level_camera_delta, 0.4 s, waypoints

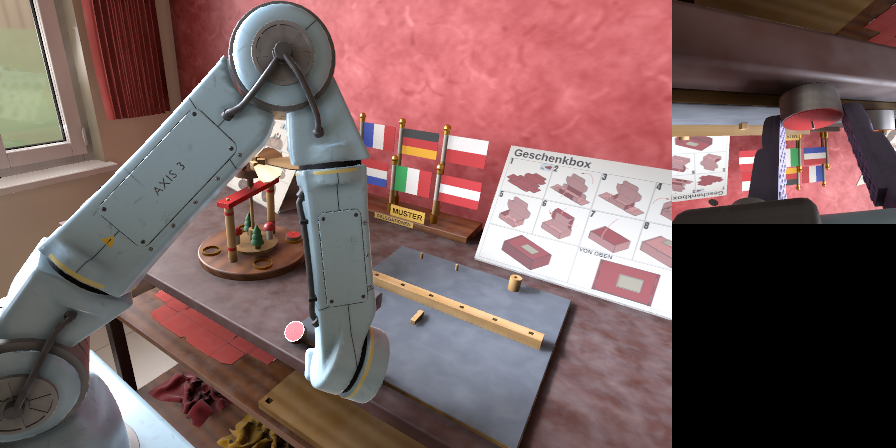R 58 470 501, 18 71 68, -98 14 12, 37. Base. Camera 500, 1 41 91, 100 -3 0

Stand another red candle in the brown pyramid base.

R499480502500500500497 B500500500
